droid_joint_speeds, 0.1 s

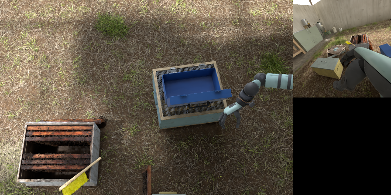R joints 16 -5 84 -60 -28 56, 387 162 721, -7 78 -62, 100 3 -7, 62, tips 15 10 125, 24 87 126, 5 87 126, -14 85 121, -36 85 109. Torso joints 270. Base. Camera 835 580 2261, 2 -36 -93, -100 0 -2

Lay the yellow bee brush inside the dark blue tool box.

[-0.05, 0.00, 0.03, 0.03, 0.00, 0.06, 0.37, 0.000, 0.013, 0.001, 0.000, 0.000, 0.000, 0.000, 0.000, 0.000, 0.000, 0.000, 0.000, 0.000, 0.000, 0.000, 0.000, 0.000, 0.000, 0.00]
